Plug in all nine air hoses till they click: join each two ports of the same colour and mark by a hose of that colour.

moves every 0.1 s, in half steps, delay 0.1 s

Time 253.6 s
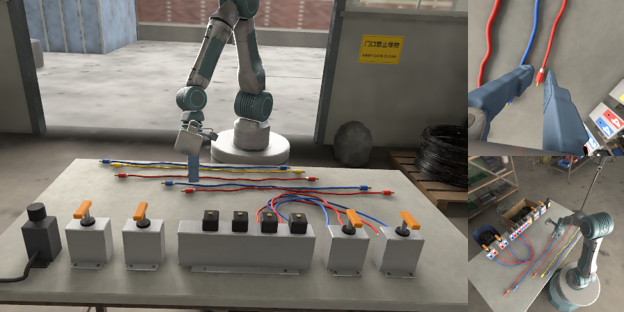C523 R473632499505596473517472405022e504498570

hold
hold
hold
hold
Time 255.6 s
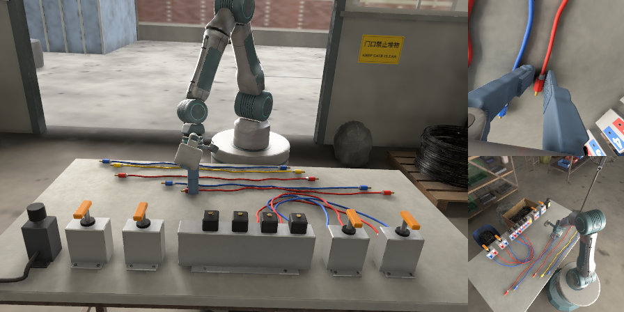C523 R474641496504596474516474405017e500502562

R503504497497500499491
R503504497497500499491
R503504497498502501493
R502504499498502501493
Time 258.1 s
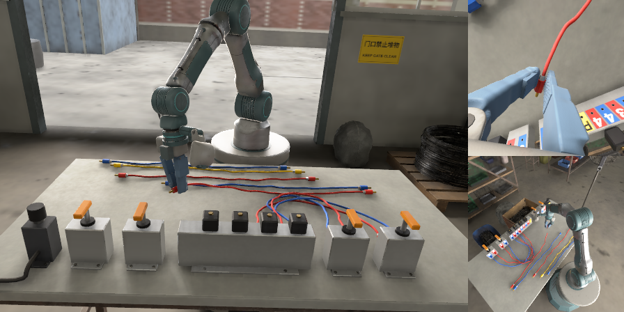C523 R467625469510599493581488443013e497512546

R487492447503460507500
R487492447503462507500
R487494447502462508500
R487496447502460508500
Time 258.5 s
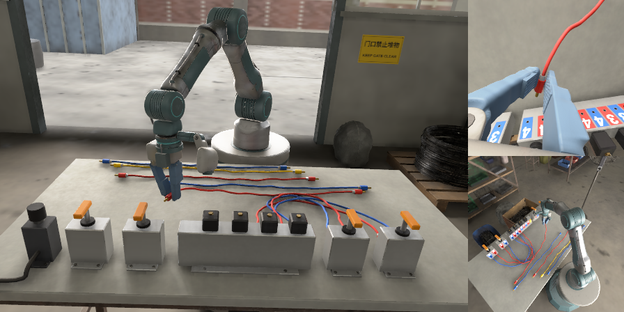C523 R464624458507600498594493467013e495519537

R487500447502460508500
R489514448501466506500
R493530451498472505500
R497538460498480505500
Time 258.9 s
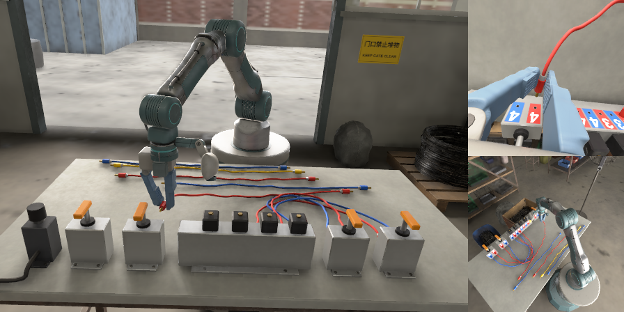C523 R462626447502600501600498492013e494528528

R498534472497486503500
R500518487
R501506497500498500500
R503496501
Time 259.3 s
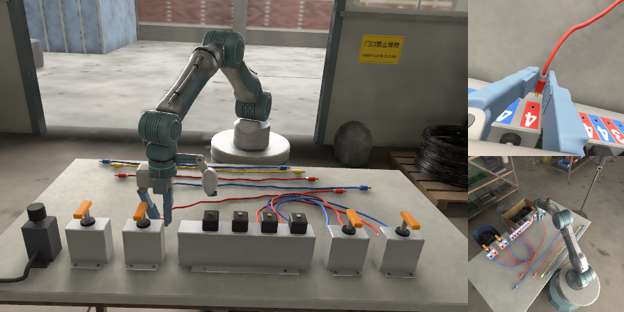C523 R461632442500600500600500501013e493532525

hold
hold
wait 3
R500496491
R502494479
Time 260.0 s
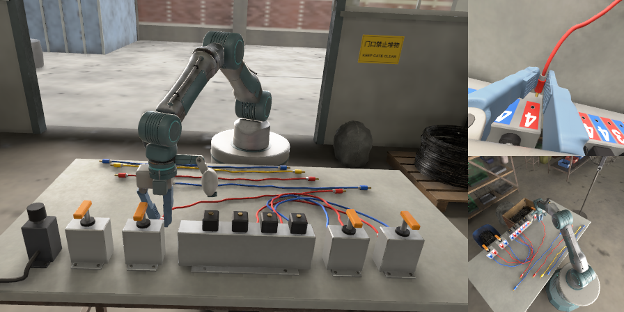C523 R461632442500600500600500501013e493533524

R502496471
R503496472
R500496476498498501500
R501496478
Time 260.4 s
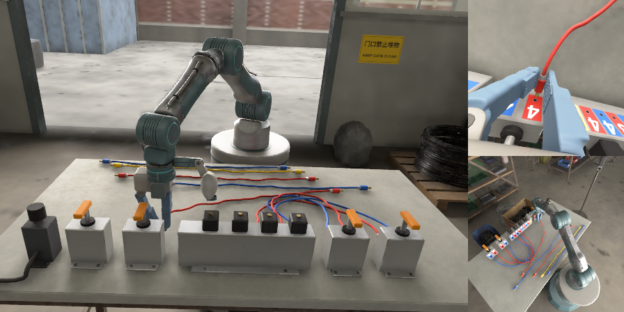C523 R461632436501600501600499501013e493538521

R502496481498500501500
R503498483
hold
R501498488
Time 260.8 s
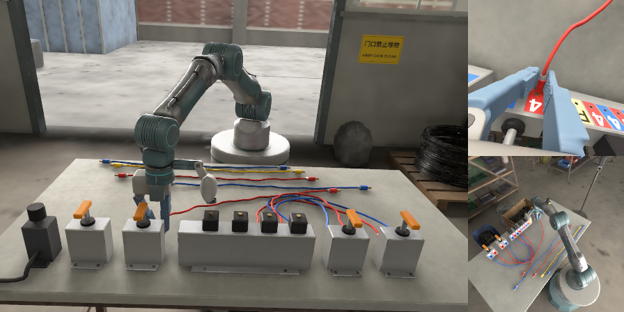C523 R461632433500600501600500501013e493541519

R501498493
hold
hold
R502498486496500500500
R502498479
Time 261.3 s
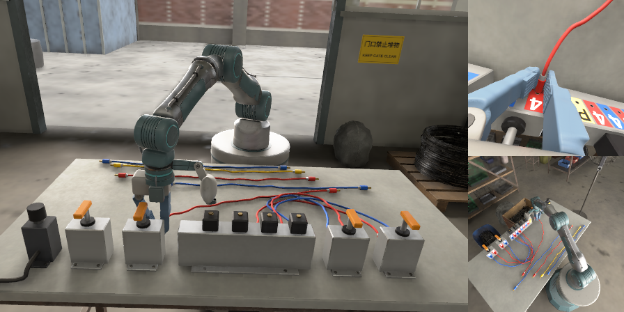C523 R461632433500600500600500500013e493541518

R501498473
R501500469495498503500
R502500471
hold
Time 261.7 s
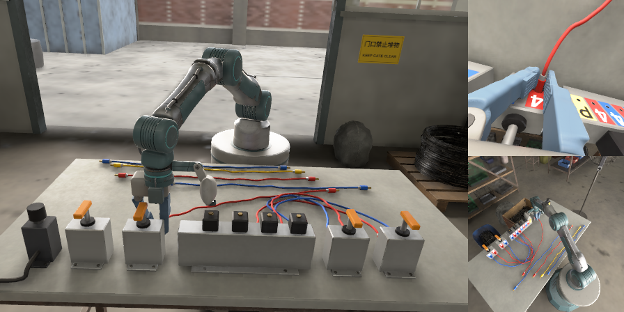C523 R461632432500600501600500500013e493544517

hold
R502500490497500499500
R502500499500500500500
R503500501
R503500501500500500510
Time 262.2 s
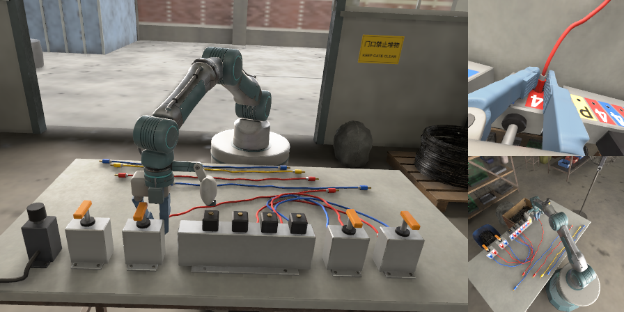C523 R461632432500600501600500500013e493543517

R503500501500500500503
R503496501
R503480505500496500500
R506460513499490498500
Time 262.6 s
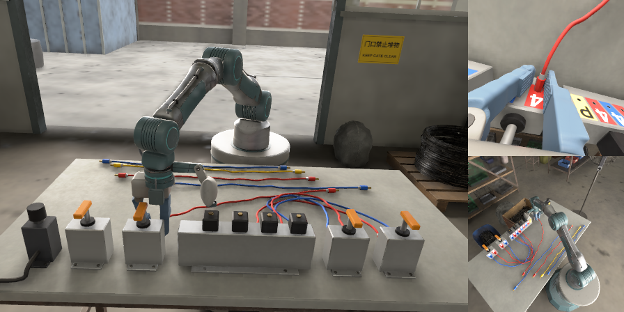C523 R462631431500600501600500501016e493542518

R529444529498478496500
R555446543499468494506
R584462554501462493500
R598486560502462495500
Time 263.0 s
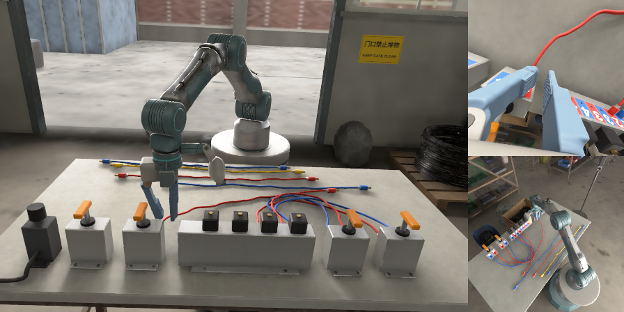C523 R471622439504600501598496520018e498530525

R608500563504462494500
R606500563504462494500
R606498563504462494500
R606500563504462494500
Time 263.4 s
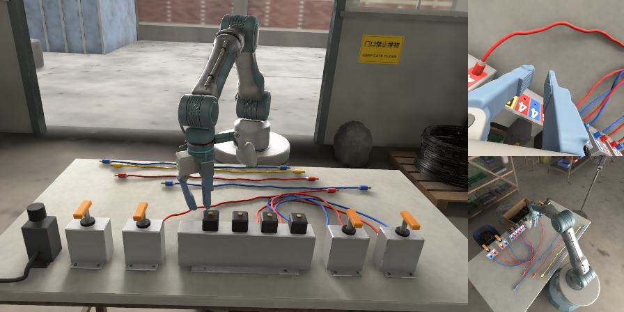C523 R491622451506600504589493546022e507518534

R608500563504462494500
R605500562504462494500
R606500563506462493500
R606500563506462493500
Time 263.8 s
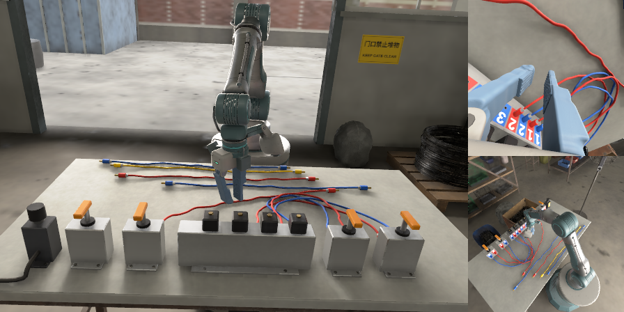C523 R513623464508599508573489567022e517511541

R606500563506462495500
R604500562506462495500
R604500562506462495500
R604500562506462495500
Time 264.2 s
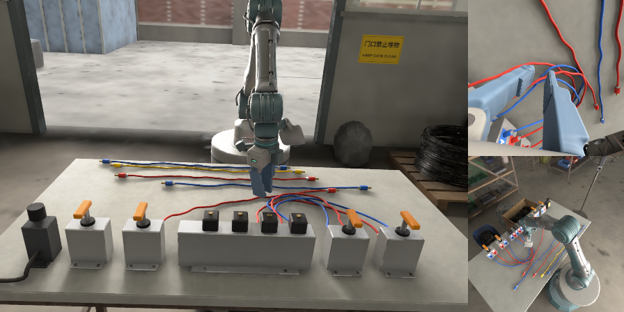C523 R533623476508599514552484584022e525507547

R604500564506462495500
R604500562506462495500
R604500562507462497500
R604502562507462497500
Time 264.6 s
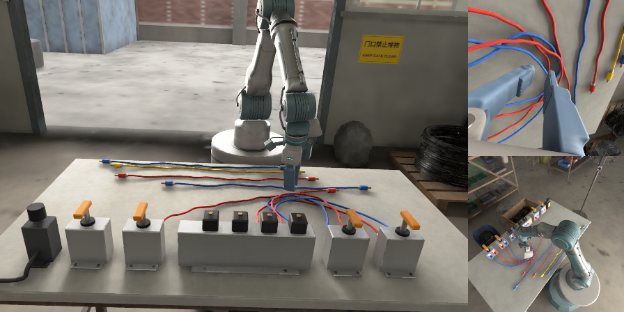C523 R554624489506598520528479594022e534505552

R602508563507462497500
R599514562507462497500
R596522561506462499500
R590528558506464499500
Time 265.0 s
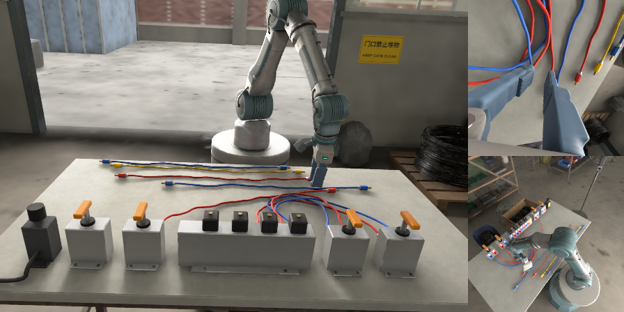C523 R574627501500597525502475597022e544505554

R570528547506474499500
R545520532504482498500
R520510515
R505502506
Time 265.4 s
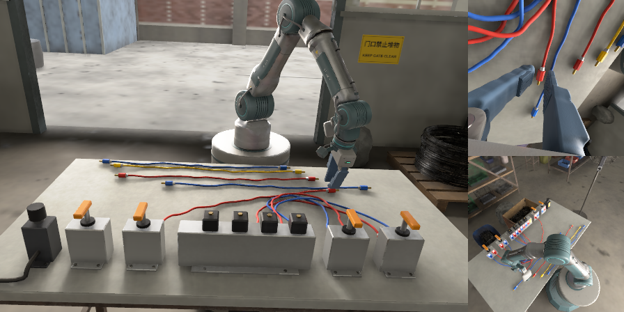C523 R585631508496596527488473595022e551507553

hold
R498496501502500499500
hold
hold
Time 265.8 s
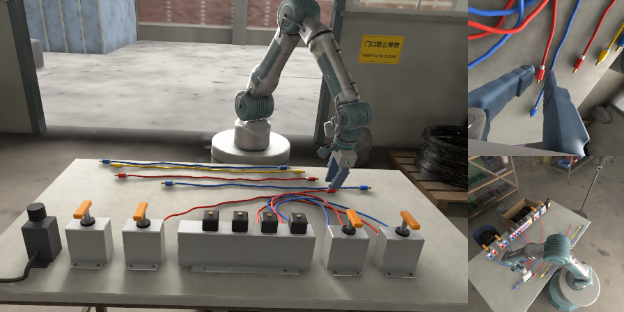C523 R585631508496596528488472595022e551508553

hold
hold
hold
R496498502
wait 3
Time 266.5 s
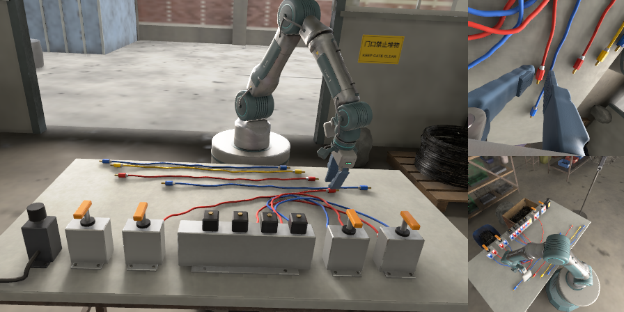C523 R585632508496596528488472595022e551508553

R495510504
R494524507500498500500
R493534510
R494536511500498500500
R494532511
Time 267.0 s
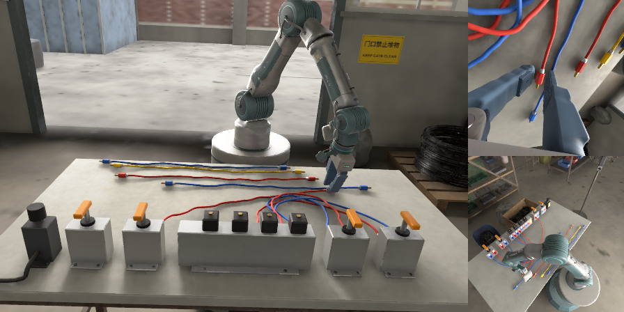C523 R584637509496596528487472595022e552509551

R496526511
R499512507
R499506507500500500496
hold
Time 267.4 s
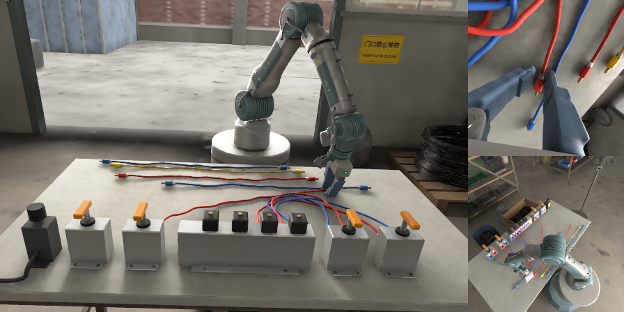C523 R584640510496596527487473595022e553510550

hold
hold
R498504505500500500483
hold
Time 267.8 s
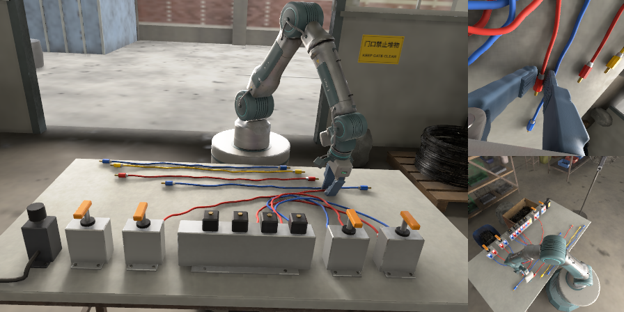C523 R584641511496596527487472595014e553510550

hold
hold
hold
hold
R499488503499504498500
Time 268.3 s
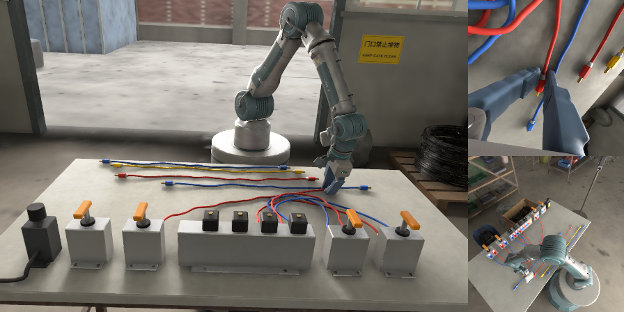C523 R584641511496596527487472595012e553510550

R496468502497512499500
R489440494496524500500
R474424486496532500500
R454436471494536501500
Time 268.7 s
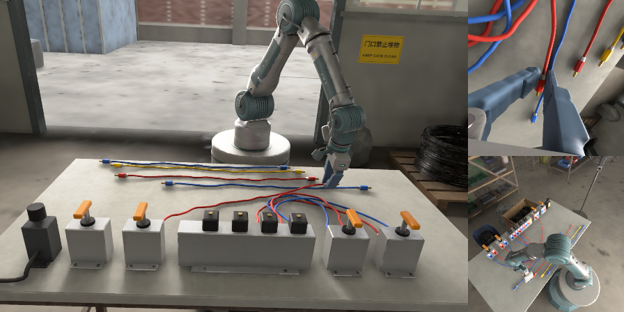C523 R582631509500597525500475597012e548505556

R434460458494538501500
R418482447494540501500
R412490443494540501500
R410494442493540503500
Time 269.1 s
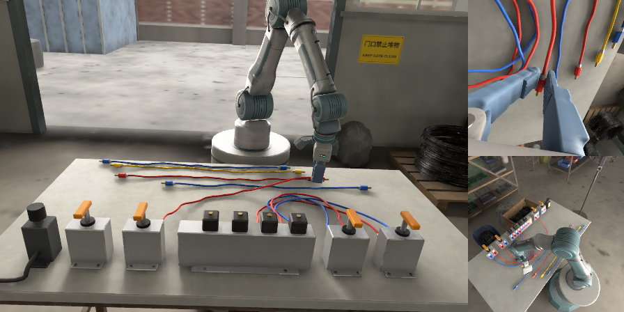C523 R567626499507598521526478594012e539503556

R410494442494540505500
R410494442494540505500
R410494442494538505500
R410494442494538505500
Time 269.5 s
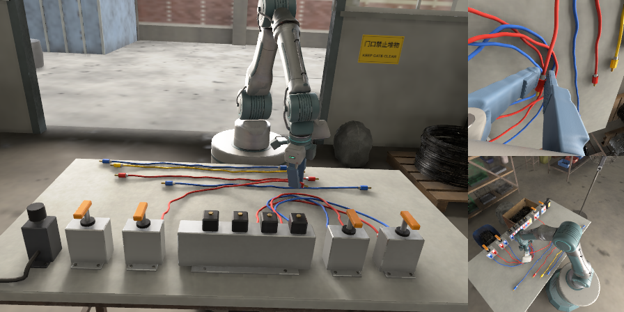C523 R549625487509598515552482584012e531504553

R410496442494540505500
R410496442494540505500
R410494442494540505500
R412494442494538507500
